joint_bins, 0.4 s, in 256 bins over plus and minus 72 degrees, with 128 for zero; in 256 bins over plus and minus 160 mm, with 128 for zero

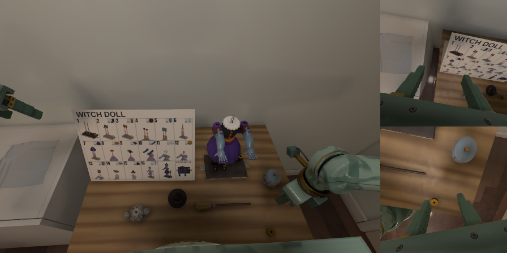R joints 62 78 -99 139 75 -82 -111, 251 -303 153, 3 1 -100, 39 -92 0, 48. L joints 55 83 -40 121 113 -101 -117, 424 395 374, 34 -4 -94, -9 -100 1, 68. Torso joints 390. Base. Head -3 52. Camera 124 -4 679, 61 -4 -79, -6 -100 0

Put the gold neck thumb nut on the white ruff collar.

112 116 110 122 93 137 150 103 128 128 128 128 128 128 128 159 128 128 128 128 128 128
